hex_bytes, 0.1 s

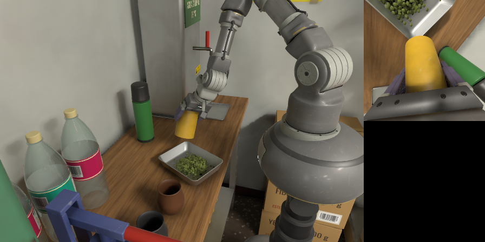R 1 509 930, -44 83 33, -89 -35 -30, 80. Camera 639, -2 49 87, 100 4 0

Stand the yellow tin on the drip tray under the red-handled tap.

73C70F8558277D075F3CB
